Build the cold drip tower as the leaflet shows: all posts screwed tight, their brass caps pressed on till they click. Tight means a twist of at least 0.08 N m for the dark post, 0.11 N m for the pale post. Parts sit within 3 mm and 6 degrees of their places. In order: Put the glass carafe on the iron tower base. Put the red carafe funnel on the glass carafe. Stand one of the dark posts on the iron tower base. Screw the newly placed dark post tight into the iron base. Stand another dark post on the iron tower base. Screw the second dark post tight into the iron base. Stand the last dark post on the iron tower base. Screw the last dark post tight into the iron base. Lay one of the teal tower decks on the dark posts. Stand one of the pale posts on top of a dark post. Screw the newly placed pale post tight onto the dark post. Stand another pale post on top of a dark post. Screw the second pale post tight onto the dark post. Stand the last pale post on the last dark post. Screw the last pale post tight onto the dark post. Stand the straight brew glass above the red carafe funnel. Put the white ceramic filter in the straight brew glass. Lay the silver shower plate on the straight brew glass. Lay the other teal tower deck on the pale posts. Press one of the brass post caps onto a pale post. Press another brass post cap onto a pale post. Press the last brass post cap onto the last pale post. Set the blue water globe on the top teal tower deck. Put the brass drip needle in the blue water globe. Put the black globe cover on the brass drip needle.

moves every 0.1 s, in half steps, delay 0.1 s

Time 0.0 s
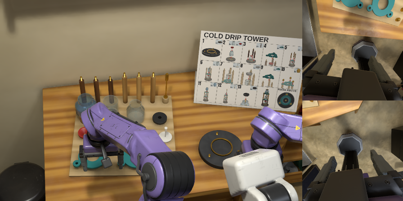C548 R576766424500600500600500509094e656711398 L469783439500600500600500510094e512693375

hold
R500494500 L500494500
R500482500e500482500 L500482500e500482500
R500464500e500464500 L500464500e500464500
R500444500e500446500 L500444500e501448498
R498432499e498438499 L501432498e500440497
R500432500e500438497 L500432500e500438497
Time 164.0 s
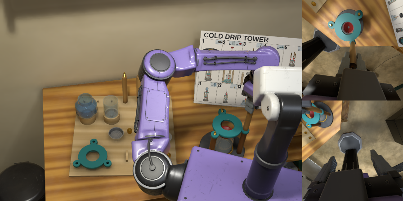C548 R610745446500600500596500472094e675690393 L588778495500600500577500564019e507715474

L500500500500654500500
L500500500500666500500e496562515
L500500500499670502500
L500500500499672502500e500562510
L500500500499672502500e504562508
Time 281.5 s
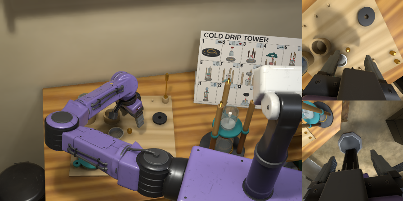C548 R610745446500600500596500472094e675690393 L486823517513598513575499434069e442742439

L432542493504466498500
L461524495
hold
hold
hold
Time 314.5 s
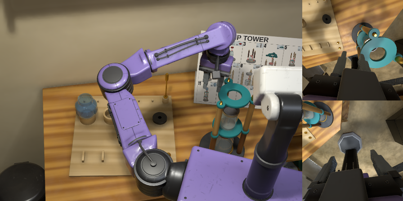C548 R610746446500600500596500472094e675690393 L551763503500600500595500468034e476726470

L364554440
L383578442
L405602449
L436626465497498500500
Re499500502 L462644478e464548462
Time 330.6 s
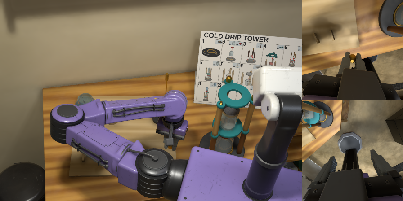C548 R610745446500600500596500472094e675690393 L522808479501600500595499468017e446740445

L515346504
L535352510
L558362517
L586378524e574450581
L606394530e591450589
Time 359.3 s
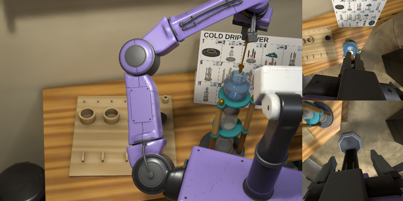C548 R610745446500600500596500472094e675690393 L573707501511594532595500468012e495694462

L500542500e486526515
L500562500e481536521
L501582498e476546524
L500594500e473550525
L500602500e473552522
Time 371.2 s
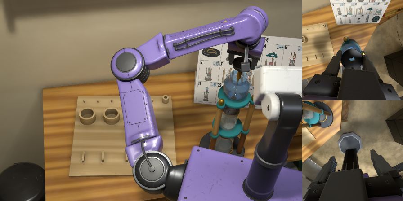C548 R610745446500600500596500472094e675690393 L573733501511594532595500467057e489709470

L500540500
L501540498
L501538498e494526508
L500534500
L500528500
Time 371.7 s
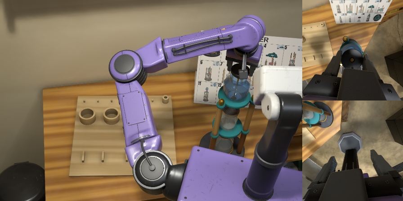C548 R610745446500600500596500472094e675690393 L573740501511594532595500468057e487713471

L500520500
hold
hold
hold
hold
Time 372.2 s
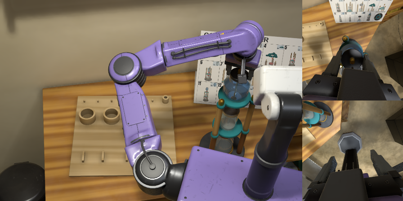C548 R610745446500600500596500472094e675690393 L573744501511594532595500468057e487715471

L500500500500500500513
hold
hold
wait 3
L500488500
L499478494
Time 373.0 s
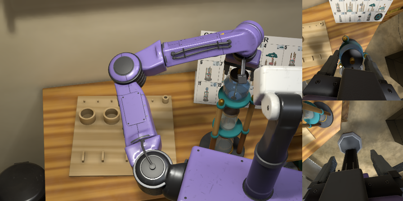C548 R610745446500600500596500472094e675690393 L573744501511594532595500468070e487716471

L491470470
L480468438e475474483
L467468406e461468475
L460468385e453464469
L457470380e454460464
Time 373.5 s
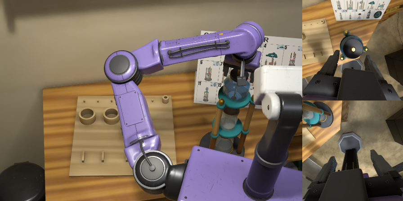C548 R610746446500600500596500472094e675690393 L570739493512594533595500468070e484712469

L459472387e459462465
L467480409e469470471
L476486436
L487492462
hold
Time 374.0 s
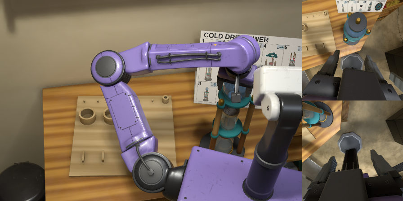C548 R610745446500600500596500472094e675690393 L564735475512594533595500468070e477705463

hold
hold
hold
hold
hold
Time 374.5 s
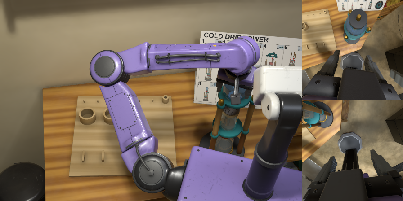C548 R610745446500600500596500472094e675690393 L563734473511594532595500468070e476704462

hold
hold
hold
hold
hold
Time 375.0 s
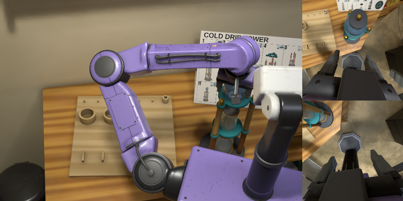C548 R610745446500600500596500472094e675690393 L563734473511594532595500468070e476704462

done
